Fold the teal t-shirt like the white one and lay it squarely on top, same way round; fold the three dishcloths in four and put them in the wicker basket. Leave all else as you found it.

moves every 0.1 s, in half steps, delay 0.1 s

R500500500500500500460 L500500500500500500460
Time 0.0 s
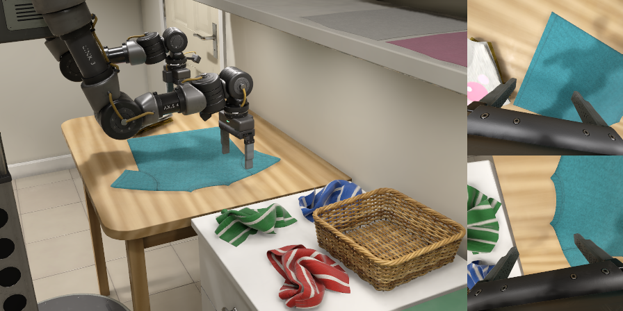C524 R498651586500600500449500586110e428605554 L451642678500600500551500414110e376600663

R492500500500504500460 L496502499500498500460
R483502501500510500460 L490504499500492500460
R468504503500518500460 L483508498500486500500
R456504503500526500466 L477508498500480500500
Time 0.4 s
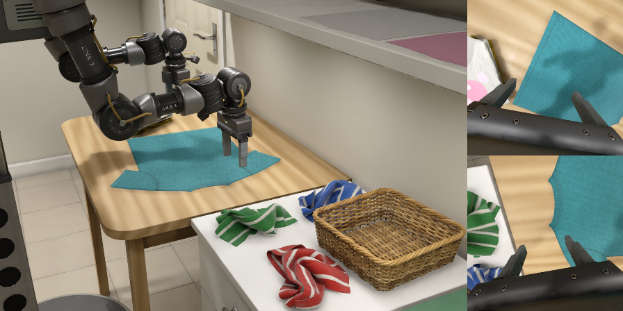C524 R496651587500600500453500588069e427605553 L450642678500600500554500416110e375600663

R445506503500532500500 L473512497500476500500
R442506503500536500500 L470514497500472500460
R439508504500538500500 L469514495500472500460
R438508502500538500500 L469514495500472500500
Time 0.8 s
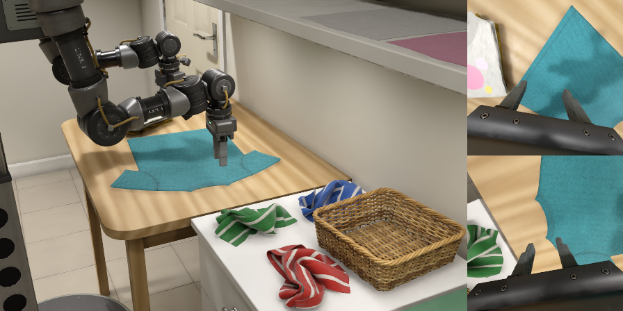C524 R485652587500600500474500597042e420607549 L445645678500600500568500427063e370602663

R438508505500538500500 L469514495500472500500
R438508505500538500500 L469514498500472500500
R438508505500536500500 L469516498500472500500
R438508502501536501500 L470516497500470500500
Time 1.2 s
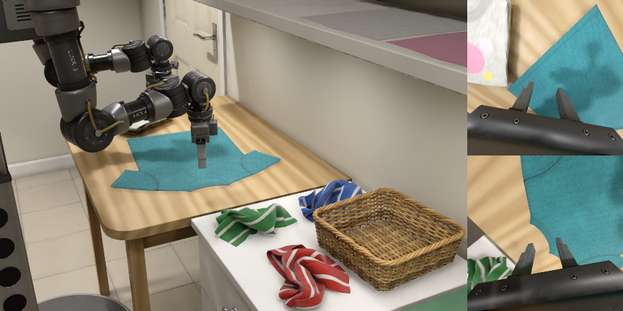C524 R473654588500600500500500600042e412608543 L438647677500600500581500441045e364604663

R436508504501538501500 L469514495500470500500
R436508504500538500500 L469514495500472500500
R438508505500538500500 L467516497500472500500
R439508504500538500500 L470514497500472500500
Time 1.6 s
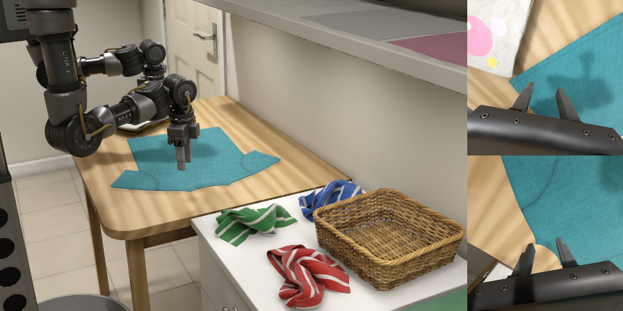C524 R461656589500600500526500597042e406609536 L432650676500600500591500459045e358606663

R438508505501538501500 L467514497500472500500
R439508504501536501500 L469514495500472500500
R436508504500536500500 L469516495500472500500
R438508502500538500500 L470514497500472500500
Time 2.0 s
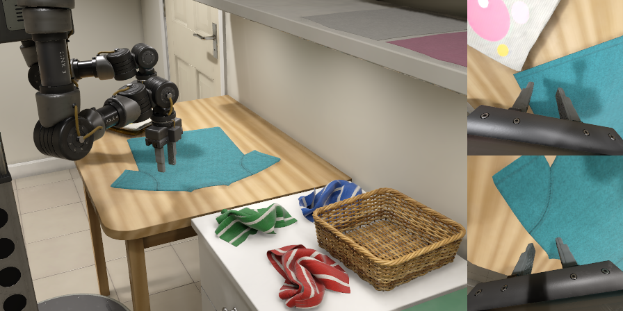C524 R448657590500600500550500587042e403608529 L426653675500600500597500477045e352607663

R436508504500538500500 L469514498500472500500
R438508505501538501500 L469514495499472501500
R439508504500538500500 L469516495499472501500
R438508505501538501500 L469516495500470500500
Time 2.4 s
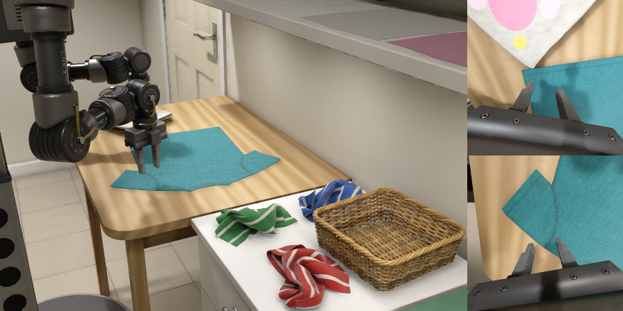C524 R436659591500600500571500571042e403607522 L420656675500600500600500497045e346608663

R439508504500538500500 L469514498500470500500
R438506505501538501500 L470514497500472500500
R442506503500536500500 L470514497500474500500
R445506503499534501500 L472514495500474500500
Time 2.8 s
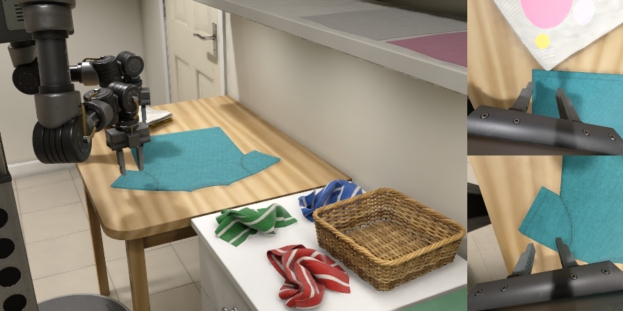C524 R423660592500600500587499550042e406606518 L414659674500600500599500517045e340608662

R453506503499528501500 L476512497500478500500
R462504503501522501500 L482508499500482500500
R475504501501514501500 L487504499
L494502500501496501500
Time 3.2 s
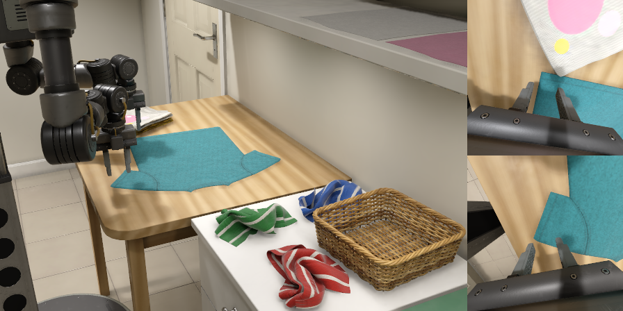C524 R415661592500600500594500533042e410605517 L409661673500600500595500531045e336609661

R497500500500502500500
L501500501500500500500
hold
hold
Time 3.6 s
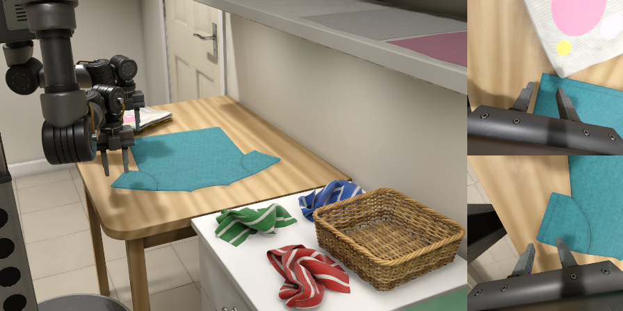C524 R414662592500600500595500532042e410605517 L409662674500600500595500532045e335608662

R499504501 L501504499
R500508503 L503508500
R503512503 L504512498
R506516503 L506516500
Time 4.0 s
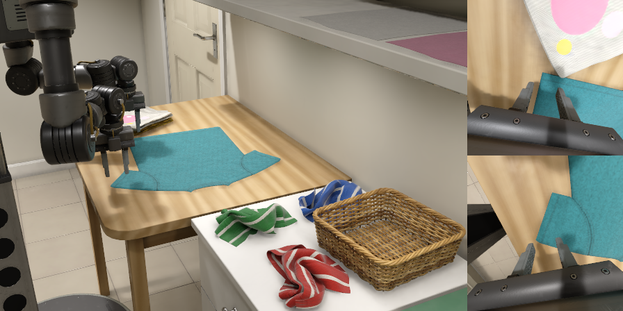C524 R414663592500600500595500532042e409605517 L409663673500600500595500532045e335609661

R507518504 L508518500
R506518505 L508520500
R506518505 L508518500
R506518503 L507518501
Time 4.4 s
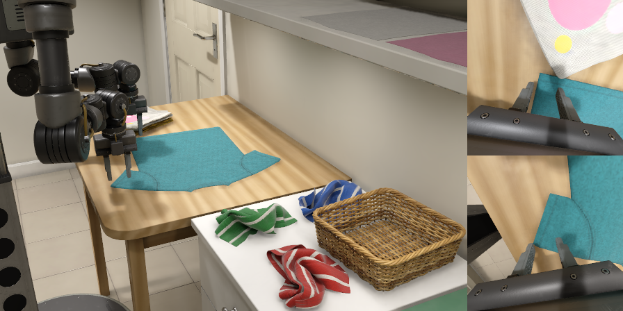C524 R415666593500600500595500532042e406606518 L411666673500600500595500532045e337609658

R504516504 L506514500
R503510503 L503510500
R503506503 L501506501
hold
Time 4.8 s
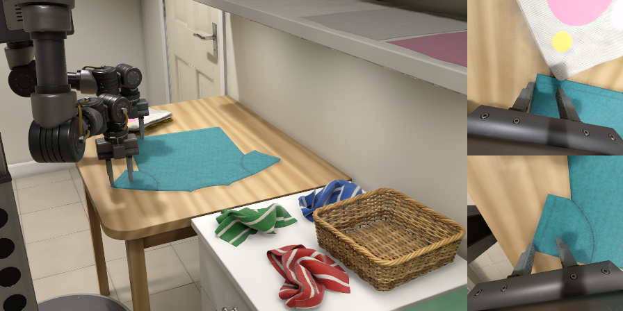C524 R416669594500600500595500532042e402606520 L412669673500600500595500532045e339609656

R500500500
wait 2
R500502500 L500502500
R500506500 L500504500
R500508500 L499508499
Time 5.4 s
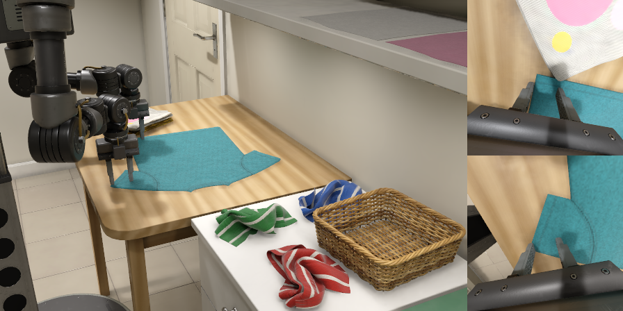C524 R416669594500600500595500532042e402606520 L412669674500600500595500532045e339609655

R500508500 L501508499
hold
L500500500
hold
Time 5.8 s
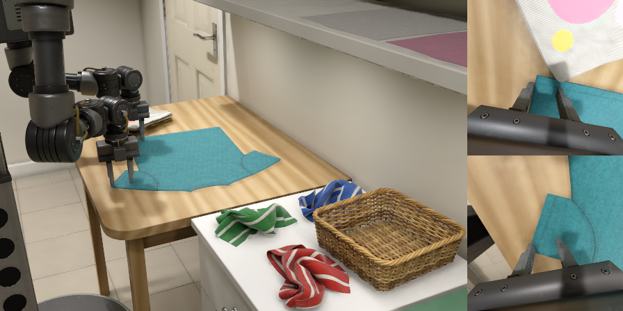C524 R416671594500600500595500532042e401606520 L412671673500600500595500532045e340609654

hold
hold
R500504500 L500504500
R500508500 L500508500
hold
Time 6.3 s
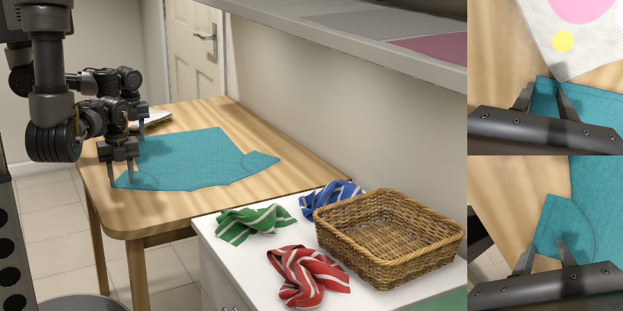C524 R416671594500600500595500532042e401606521 L412671673500600500595500532045e340609654

hold
hold
R501506501500500500490 L503504500499500501490
R504506501 L506504503
hold
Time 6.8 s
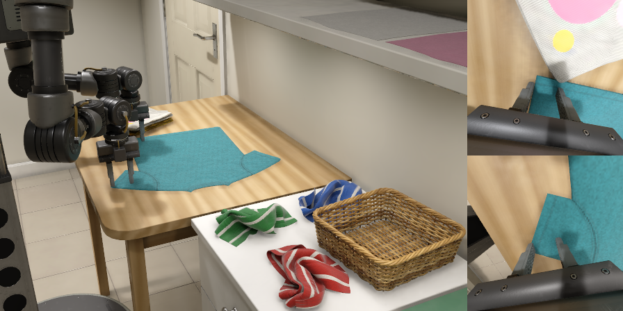C524 R416671594500600500595500532037e400606521 L412671673500600500595500532045e340609654

hold
hold
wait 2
R506506500499500499490 L504504501501500501490
R507506501 L506504503
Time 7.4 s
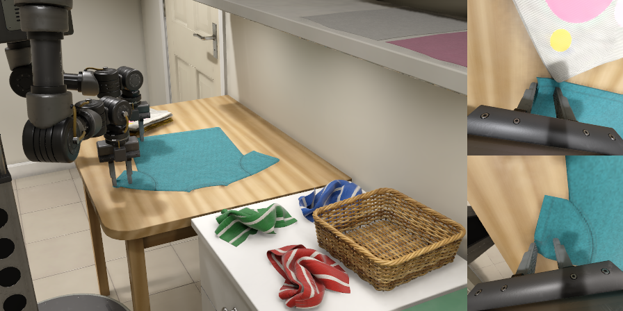C524 R416671594500600500595500532032e399606521 L413671674500600500595500532035e341609654

R509506503 L506504503
L501504501499500501497
R503506500500500500500
hold
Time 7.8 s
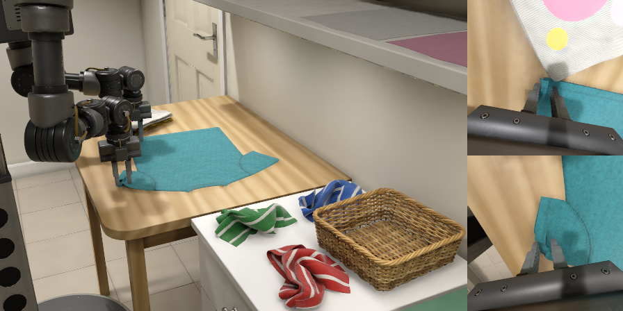C524 R417671595500600500595500532022e400607522 L414671674500600500595500531022e342609654

hold
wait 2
R506506500500500500490 L503506503500500500490
R507506501 L506506503
hold
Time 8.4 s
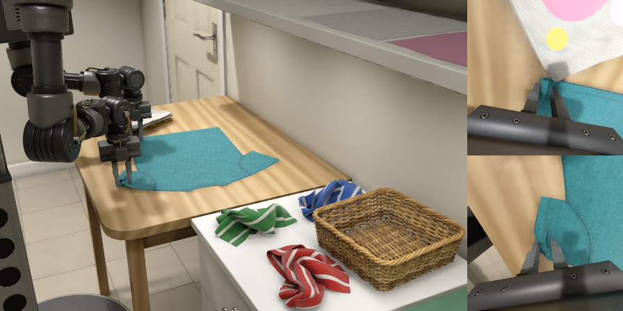C524 R417671595500600500595500532019e399607522 L414671674500600500595500531021e342609654

hold
hold
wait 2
R507506501499500499494 L504504501499500501494
R509506503499500499494 L509504503499500501494
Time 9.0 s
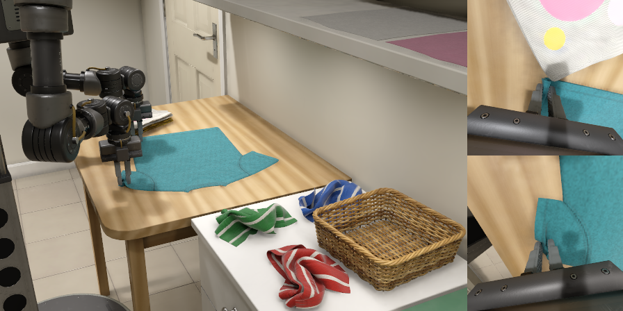C524 R418671595499600500595500532013e399607522 L414671674501600500595499531012e342609654

R509506503500500500494 L509504503500498500494
R504506501500500500500
R501506499
hold
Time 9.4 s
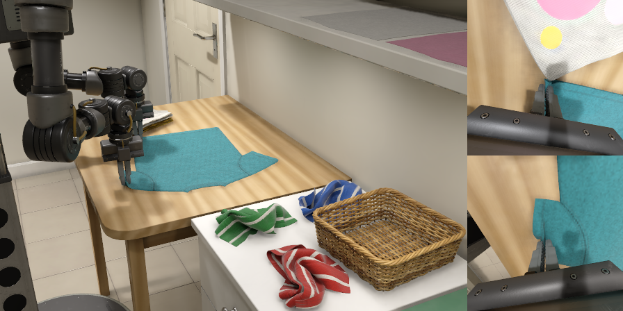C524 R419671595500600500595500532004e399607523 L415671674500600500595500532004e343609654

hold
R503496500 L501502501
R504486498 L501498501
R507472501 L501494501
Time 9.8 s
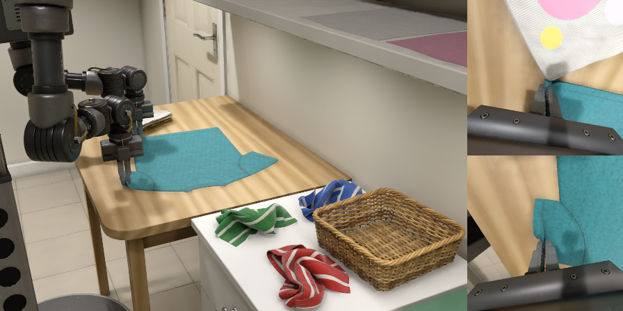C524 R419670595500600500595500532004e400607522 L415671674500600500595500532004e343609654

R509462503 L503490500
R514456505 L504486501500500503500
R519454506 L506486503499500507500
R526456510 L507486504497500509500
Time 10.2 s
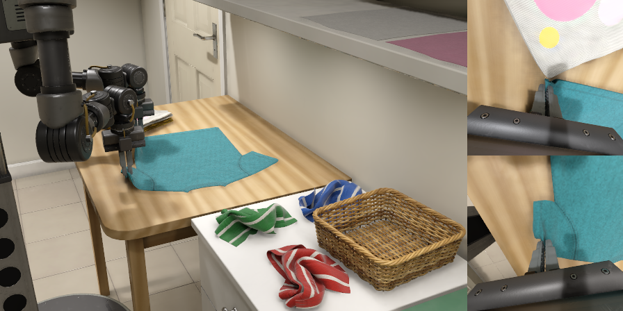C524 R421662596500600500595500532004e406607521 L416669675499600500595501532004e344609656

R530458512 L509486503497500509500
R534462513 L510486504497500509500
R536468511 L510486504496500510500
R539472514499500501500 L510488504496500510500
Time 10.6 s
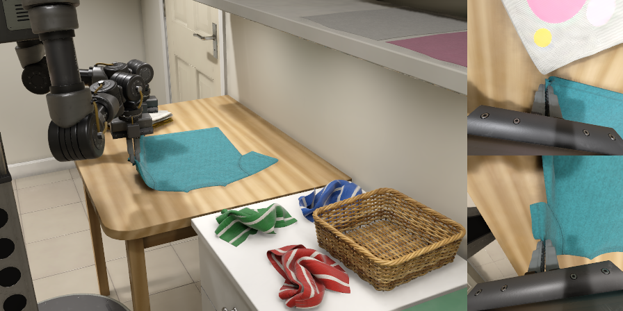C524 R427654598500600500595500532004e412607523 L418666675493600498594507532004e348608660

R542474514 L513488504496500510500
R546476515500500503500 L513490504496500510500
R546478515500500503500 L514488505496500510500
R547480517499500501500 L513490504496500510500
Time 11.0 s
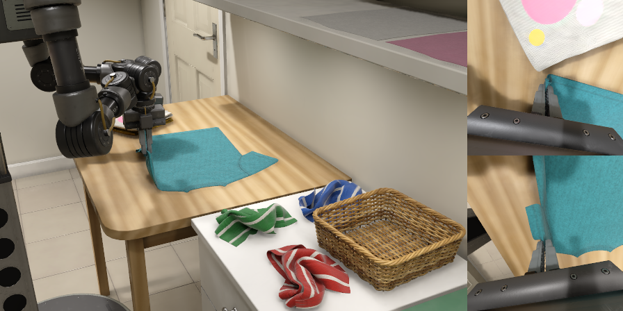C524 R436649601498600500595502532004e415607529 L420664676486599496594515532004e354607663

R549484515499500501500 L514492502496500510500
R549490515 L513496504495500512500
R549494515497500503500 L514498505495500512500
R547498517497500506500 L514498505496500513500
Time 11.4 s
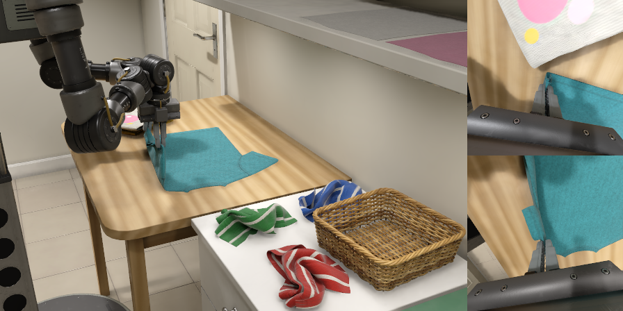C524 R446646604497600499595503532004e418607536 L423662677478597493592523531004e360605665

R547502517499500507500 L514500505498500511500
R547506517497500509500 L514500505498500511500
R549510515496500507500 L513500504495500512500
R547512517496500507500 L513500504495500512500
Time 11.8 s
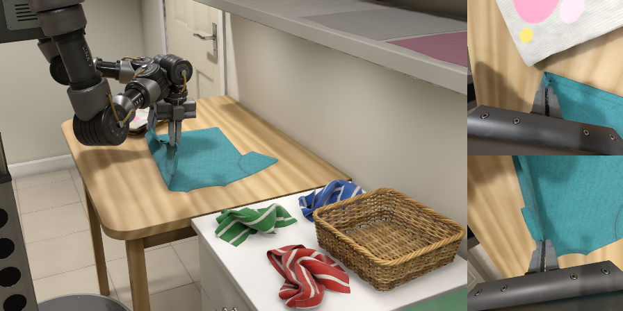C524 R455647607491600497594509532004e420607544 L426662678471595490590531531004e368602666

R549514515496500507500 L514500505496500510500
R546514515497500509500 L512502505498500511500
R542516514497500509500 L512500505496500513500
R540520513496500510500 L511502502496500513500
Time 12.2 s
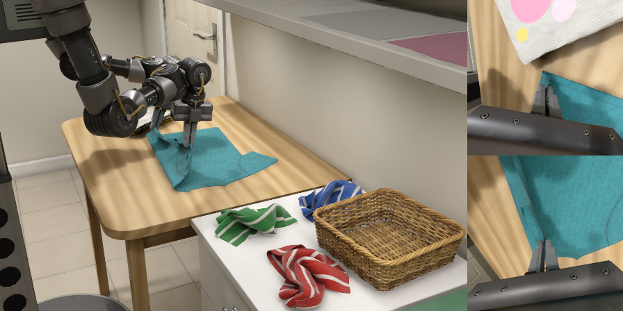C524 R464650610485599495594515531004e424606554 L428662679463592488587539530004e375599667

R537524513495500514500 L511504502496500513500
R534530510494500519500 L510506504496500513500
R531536510492500520500 L510508504495500512500
R526538508492500520500 L507510504496500510500
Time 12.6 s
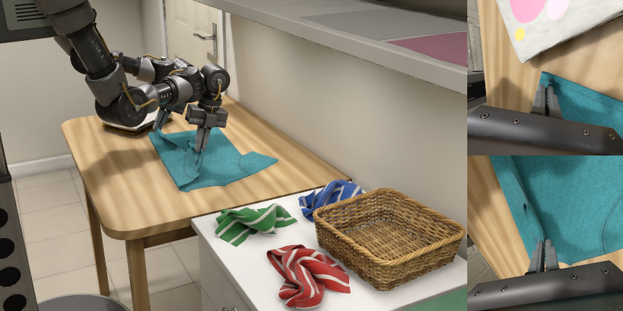C524 R472655612474596491591527531004e429602565 L430663679455588485583548528004e384595667

R519538506494500521500 L504510501496500510500
R513538504495500520500 L503510500496500510500
R509536503494500519500 L503510500497500509500
R507530501493500516500 L503508500499502507500
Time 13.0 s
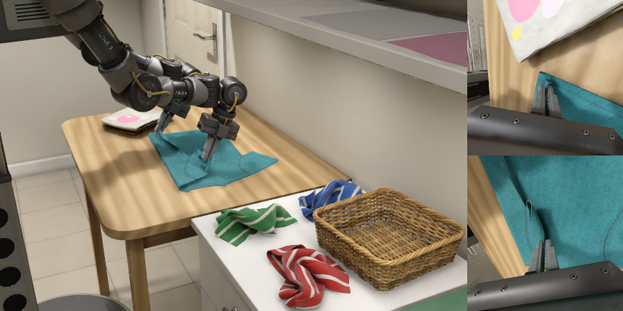C524 R475663614460591487586542529004e436596576 L431666680448584482579555527004e393589667

R503522503495500512500 L500506500499502504500
R500512500 L500502500499500504500
hold
L500498500
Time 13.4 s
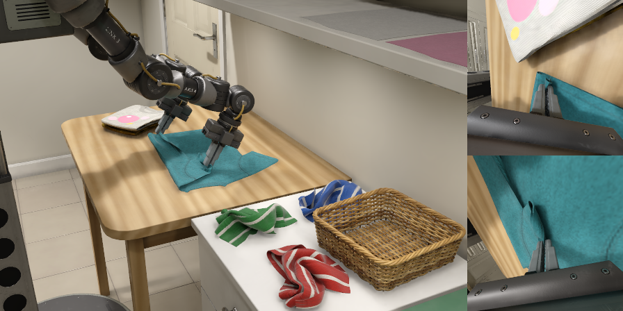C524 R476667614454587484583549528004e443590583 L432667680445582482577558526004e398585668

hold
hold
R496500499
R490500496501500499500 L499502499
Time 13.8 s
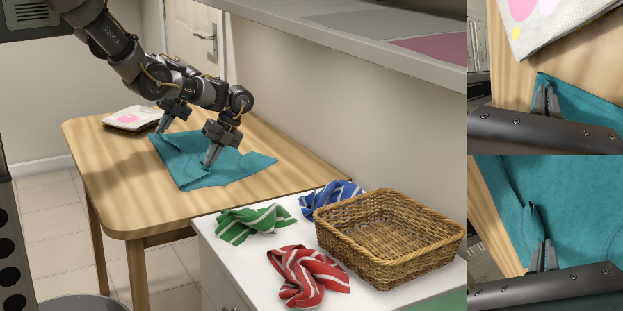C524 R476667614454588484583548528004e443590582 L432666680445582482577558526004e399584668

R487502496
R488502495501500499500 L496500499
R491500497
hold
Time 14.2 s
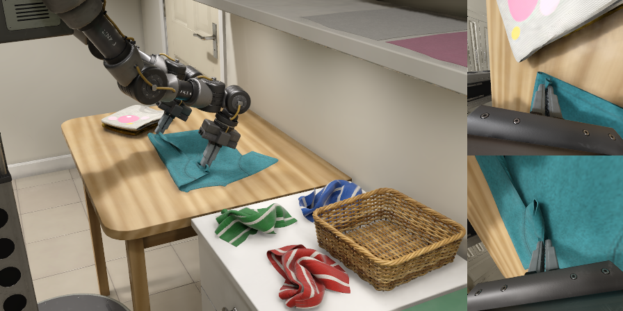C524 R474667613455588485584547528004e440592581 L431667680445582482577558526004e398584668

hold
hold
R500500500500500500526 L500500500500500500526
hold
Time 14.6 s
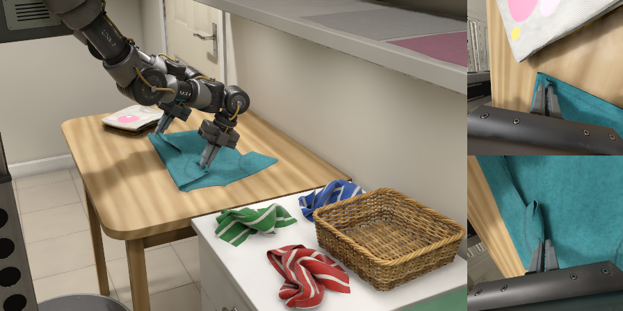C524 R473667613455588485584547528004e439593580 L431667680445582482577558526004e398585668

hold
hold
hold
hold
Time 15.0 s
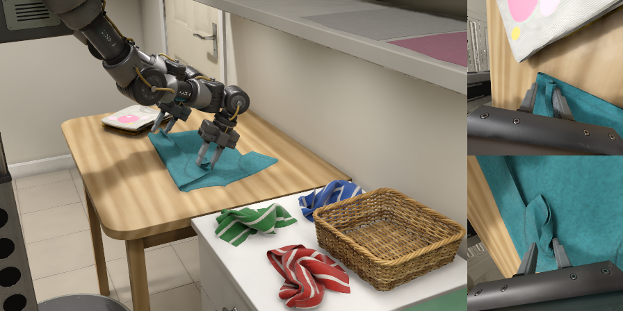C524 R473667613455588485584547528030e439593580 L431667680445582482577558526030e398585668

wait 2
R511496502501500496500 L509498503503500494500
R523494508503500494500 L521494506504500490500
R537490513504500490500 L531492510505500486500
R546488515504500487500 L542488514506500481500
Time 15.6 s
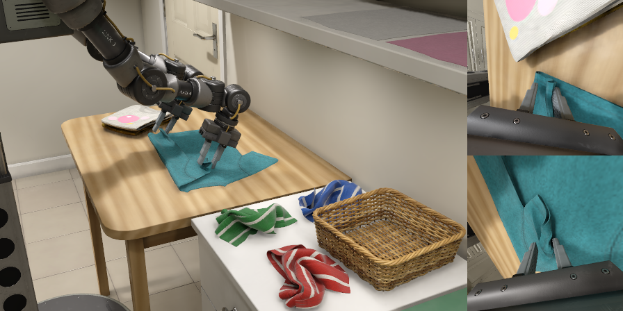C524 R475667614457589486585545528030e440592581 L433666680448584483579555527030e397585668

R550486517504500484500 L546484515506500479500
R553482516505500483500 L547482517508500477500
R550478514506500481500 L547480517509500476500
R551474512506500481500 L547478517509500476500
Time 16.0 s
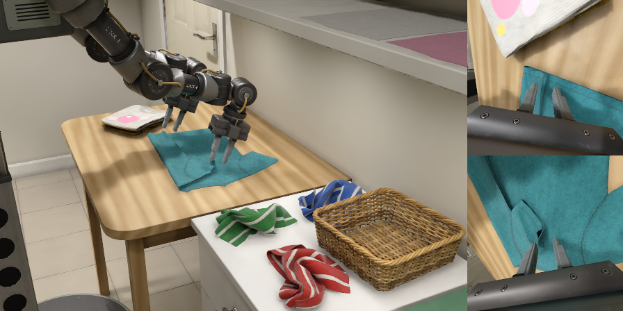C524 R485664617466593488589536530030e444590582 L442663683460591487586542529030e396586668

R550472511506500481500 L547474517508500474500
R550472511506500481500 L549474518508500474500
R550474514505500483500 L550476519508500477500
R553476514507500484500 L552478518508500480500
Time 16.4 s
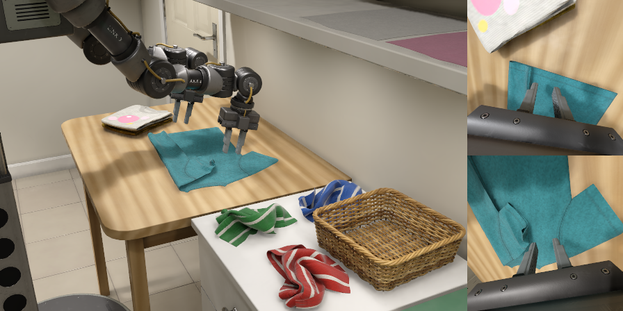C524 R495659619478597493592523531030e446589581 L451659687477597492592525531030e394588667

R554478515505500486500 L554478518505500483500
R557478515505500486500 L557478518505500486500
R559478516504500487500 L559478519504500487500
R559478516504500487500 L559480519504500487500
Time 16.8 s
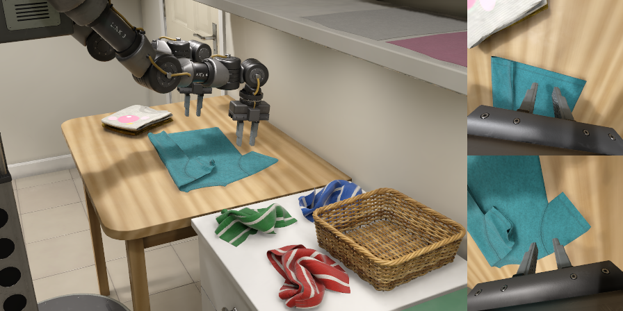C524 R506654622488599496594512531030e450585583 L462654690489599496594512532030e398584667

R557480518504500487500 L557480521504500487500
R551484515505500488500 L553484516505500488500
R543486513504500490500 L544486514504500490500
R533490509 L531490510
